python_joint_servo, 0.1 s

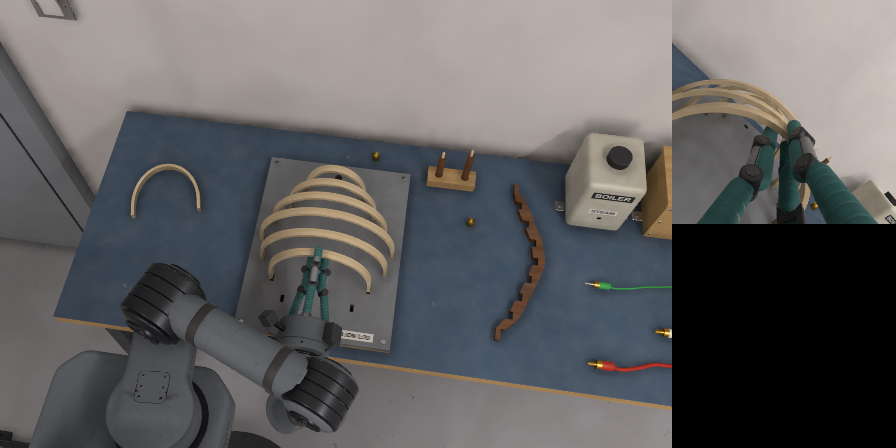R joints -5 117 80 124 39 98 -142, 429 -193 163, 100 1 1, -1 -1 100, 14. Torso joints 851. Base. Camera -140 -319 1400, 46 7 -88, 15 -99 0
arm.servo_j([-0.084, 2.036, 1.399, 2.172, 0.686, 1.713, -2.486])
arm.gripper.move(0.014)
torso.move(0.851)
base.move(0.000, 0.000, 0.000)

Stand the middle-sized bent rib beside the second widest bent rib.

arm.servo_j([-0.084, 2.036, 1.403, 2.168, 0.687, 1.712, -2.485])
arm.gripper.move(0.000)
